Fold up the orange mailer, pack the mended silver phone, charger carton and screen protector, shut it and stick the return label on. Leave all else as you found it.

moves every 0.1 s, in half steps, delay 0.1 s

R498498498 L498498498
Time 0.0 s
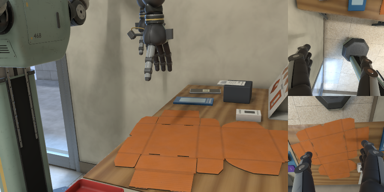C516 R507541465500600501538500593126t500425645i523574647m500574647r477574647e443448429 L499537586500600500462500408126t500576645i523426647m500426647r477426647e444432626

R498494498 L496492498
R496480498e502484502 L496480500e504482498
R496464500e502466502 L496464500e506466500
R496452498e502456504 L498452498e504456498
R496450498e500458504 L496448498e500456496
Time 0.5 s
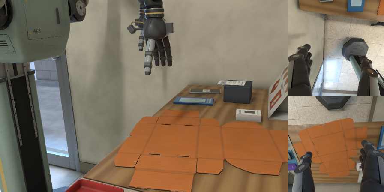C516 R507534465500600501538500593126t500425645i523574647m500574647r477574647e443442429 L499530586499600500462500408126t500576645i523426647m500426647r477426647e443426626

R498450498e500458504 L498450498e500456496
R498458500e502462504 L498456498e504460498
R498462500e504464504 L498460500e506462500
R498462498e504464502 L498462500e508462500
R496470498e506468500 L498470498e512464499
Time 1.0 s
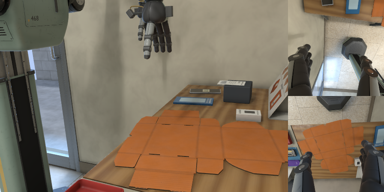C516 R507522465500600501538500593126t500425645i523574647m500574647r477574647e442431429 L499518586499600500462500408126t500576645i523426647m500426647r477426647e443415626

Re504482500 L496484498
hold
R498498498
hold
hold
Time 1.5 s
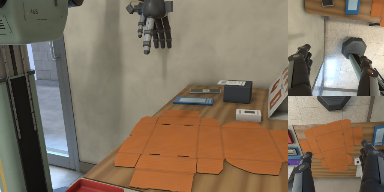C516 R507521465500600501538500593126t500425645i523574647m500574647r477574647e443428429 L499517586499600500462500408126t500576645i523426647m500426647r477426647e444412626

B501499500
B506492501
B516481502
B524471503
B528466503
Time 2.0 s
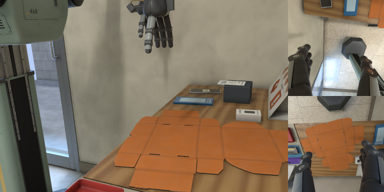C516 R509520458500600500537500593126t500425645i523574647m500574647r477574647e446428420 L501517579500600500462500407126t500576645i523426647m500426647r477426647e446412617

B526468503
B518478502
hold
hold
hold
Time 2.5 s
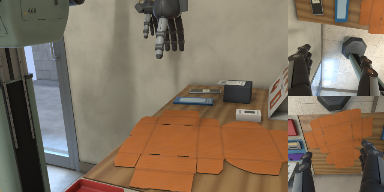C516 R514520445500600501537499593126t500425645i523574647m500574647r477574647e450428409 L505517566499600501463500407126t500576645i523426647m500426647r477426647e448412607

hold
hold
hold
R498500494
hold
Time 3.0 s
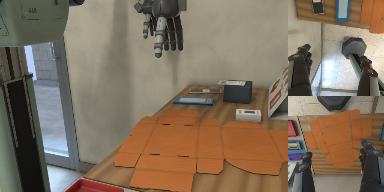C516 R514521445499600501537499593126t500425645i523574647m500574647r477574647e450428409 L505517566499600501463500407126t500576645i523426647m500426647r477426647e449412606

hold
hold
hold
L500498496500498500500
L500500500498494500500
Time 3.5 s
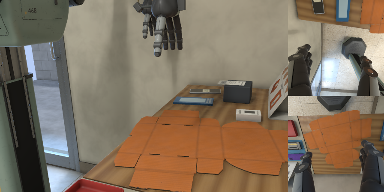C516 R514520446500600500537500593126t500425645i523574647m500574647r477574647e450428409 L505517567499600500464500407126t500576645i523426647m500426647r477426647e449412607

L500502506494488498500
L503506512492480498500
L507510514490474499500e498532528
L509514514486470501500e498542534
L509520512484466501500e496550538
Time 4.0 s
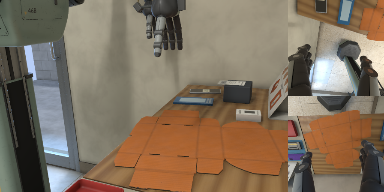C516 R513520446500600500537500593126t500425645i523574647m500574647r477574647e450428409 L507519569500600491483491402126t500576645i523426647m500426647r477426647e447419614

L511526509482462503500e498558540
L510532505482458507500e502566540
L508538502481456509500e506574536
L508546494479454511500e506582536
L509552483479456515500e518590529
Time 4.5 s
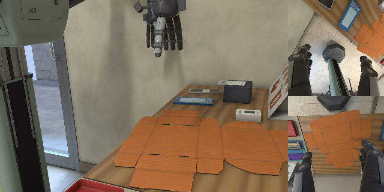C516 R514520446500600501537500593126t500425645i523574647m500574647r477574647e450428409 L510529570501596473523474406126t500576645i523426647m500426647r477426647e446438624

L510560471477456519500e525598523
L510566459479458523500e533600514
L509568445481460525500e542600502
L508566429484464529500e554600491
L507562417488468529500
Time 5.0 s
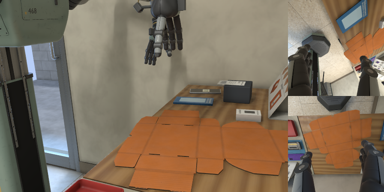C516 R514520446500600500537500593126t500425645i523574647m500574647r477574647e450428409 L514547557494589454563468429126t500576645i523426647m500426647r477426647e456464627

Re502502504 L505562408492472531500e568588466
L504554404496476530500e574574456
L506546395500480530500e583562441
L502542396508484530500e584550429
L500534402513486525500e582534423
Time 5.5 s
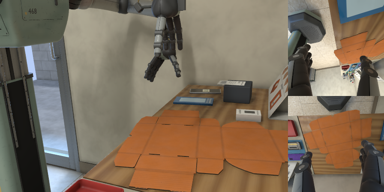C516 R514520446500600500537500593126t500425645i523574647m500574647r477574647e450428409 L516562531479584450583488446126t500576645i523426647m500426647r477426647e476482613

L501528408517488519500e579516419
L503520418521490515500e577504413
L508512425525490511500e569494412
L512508437526490506500e561482412
L517504447528490502500e557470411
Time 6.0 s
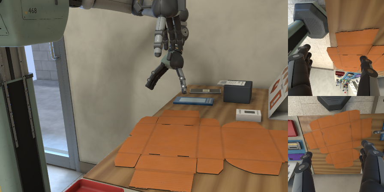C516 R514520446500600500537500593126t500425645i523574647m500574647r477574647e450428409 L518568510471589464589511455126t500576645i523426647m500426647r477426647e495482591

L522498457530490496500e551464411
L526492466530490492500e539460418
L529488476527490490500e532458424
L531484482525490488500e528456428
L531480486523490487500e518456435
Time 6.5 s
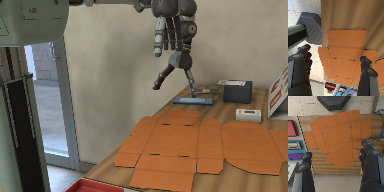C516 R514521446500600500537500593126t500425645i523574647m500574647r477574647e450428409 L526567502479597486593516467126t500576645i523426647m500426647r477426647e505471571

L531478490521490487500e515460441
L528480494517492487500e509466451
L524482497513494489500e505474456
L520484497512494491500e504478468
L512486499508496494500
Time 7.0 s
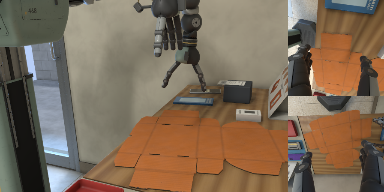C516 R514520446500600500537500593126t500425645i523574647m500574647r477574647e450428409 L535562501489599500597510477126t500576645i523426647m500426647r477426647e507462560

L504492500504498496500
L500496498
L498498498
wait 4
L496496498
hold
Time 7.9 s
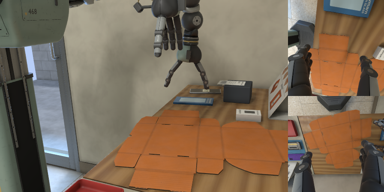C516 R514520446500600501537500593126t500425645i523574647m500574647r477574647e450428409 L536561501491600501597509477126t500576645i523426647m500426647r477426647e507461559

L496496498
hold
hold
R496502494500496500500
R494520474502480500500 L498504500
R493540452502462500500 L498508498
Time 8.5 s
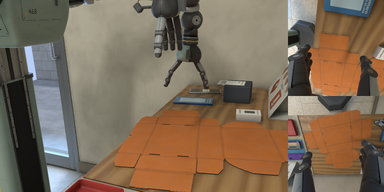C516 R513522444499600501531499595126t500425645i523574647m500574647r477574647e450429408 L536561501491600501597509478126t500576645i523426647m500426647r477426647e507462559

R492554436502448502500 L496512498502500500500
R492558430504442502500 L496512498
R492560428504440502500 L496512500
R492560430504442500500e502534466 L498510500
R492558432504442500500e504550460 L498510500
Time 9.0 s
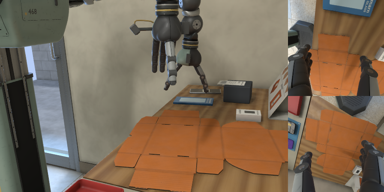C516 R512538426497600503479496598126t500425645i523574647m500574647r477574647e448435398 L535565501491600502597509478126t500576645i523426647m500426647r477426647e508463558

R492562428502440500500e504562460 L498510500
R492562426502440500500e502560466 L498512500
R492560428502438500500e502560472 L498510500
R492558432502440502500e501554478 L496510500
R492560432502440502500e503560482 L496512502
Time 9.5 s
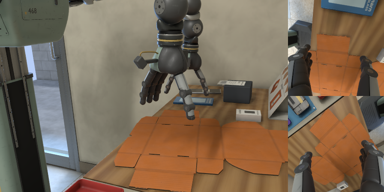C516 R510556407494600504430493571126t500425645i523574647m500574647r477574647e448450388 L535568501491600502597509478126t500576645i523426647m500426647r477426647e508465557

R494558430502440500500e503560486 L498512500
R492560430502440500500e504556492 L498512500
R492554436502446500500e504554496 L498510500500500498500
R495546446502454500500e506550498 L498508500
R496526470502472500500e506534506 L496504500
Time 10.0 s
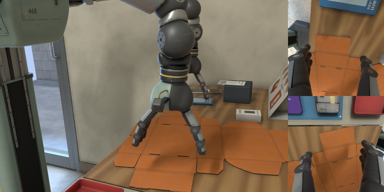C516 R509571389492600503404491527126t500425645i523574647m500574647r477574647e448464385 L536572501492600502597508478126t500576645i523426647m500426647r477426647e508467557

hold
hold
hold
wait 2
R496498500
R494498500
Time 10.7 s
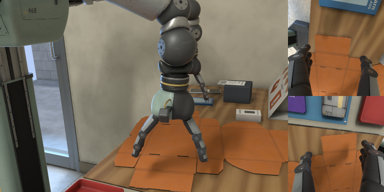C516 R509572388491600503403491523126t500425645i523574647m500574647r477574647e448465385 L535572501492600502597508478126t500576645i523426647m500426647r477426647e508467557

hold
hold
hold
R496524502 L496526504
R494550506 L494552506
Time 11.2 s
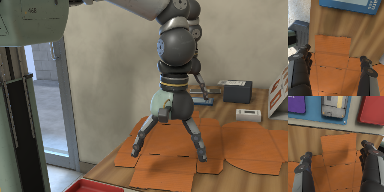C516 R509574388491600503403491523126t500425645i523574647m500574647r477574647e448466385 L535574501492600502597508478126t500576645i523426647m500426647r477426647e508468556

R494562508 L492562508
R496558506 L494556506500498500500
R496546502500498498500 L494546506
R496532502e505538510 L496532502
R496516502 L496516500
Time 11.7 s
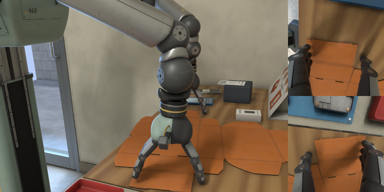C516 R508588389492600502403491522126t500425645i523574647m500574647r477574647e450476387 L534588502492600502597508479126t500576645i523426647m500426647r477426647e508476555

R496506500 L496508500
R498504500500500502500
hold
R494502502 L498506502t500498501
R473500510500502502500 L488502505500504504500
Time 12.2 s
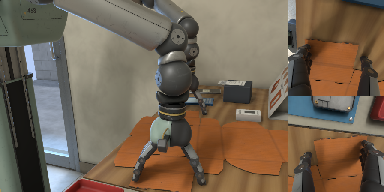C516 R508588389493600502403493522126t500423644i523574647m500574647r477574647e449477387 L534588502494600502597507479126t500577644i523426647m500426647r477426647e508477555

R449498517500506504500 L475498510502506504500
R431498524500510504500t500503502 L465496514502510504500
R422498529502512502500t500504502 L461496518502512504500t500496502
R418498531502512502500t500505502 L459496520500516504500t500495502
R422500531500512502500 L459498520500518502500
